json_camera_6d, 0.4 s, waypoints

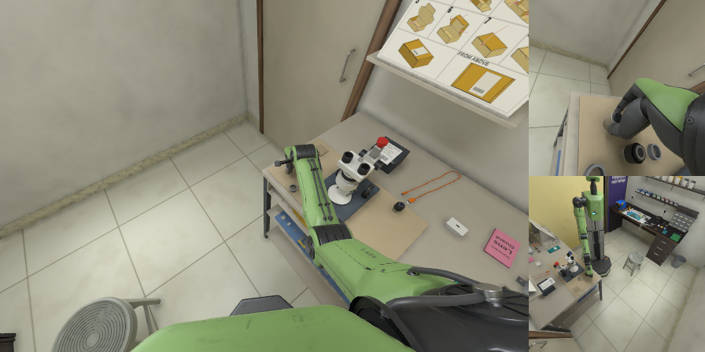R 100 -37 878, 0 58 82, -9 -81 57, 11, tips 15 29 124, 15 65 125, 6 44 67, -10 40 59. Base. Camera 743, 0 -58 -82
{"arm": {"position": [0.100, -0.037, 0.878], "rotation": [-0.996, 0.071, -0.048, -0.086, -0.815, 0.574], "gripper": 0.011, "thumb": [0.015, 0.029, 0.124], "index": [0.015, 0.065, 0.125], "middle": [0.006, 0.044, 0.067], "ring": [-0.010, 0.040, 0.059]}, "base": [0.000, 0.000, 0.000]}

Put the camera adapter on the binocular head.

{"arm": {"position": [0.100, -0.061, 0.843], "rotation": [-0.996, 0.071, -0.047, -0.085, -0.815, 0.573], "gripper": 0.000, "thumb": [0.016, 0.040, 0.121], "index": [0.017, 0.054, 0.122], "middle": [0.006, 0.044, 0.064], "ring": [-0.010, 0.041, 0.057]}, "base": [0.000, 0.000, 0.000]}
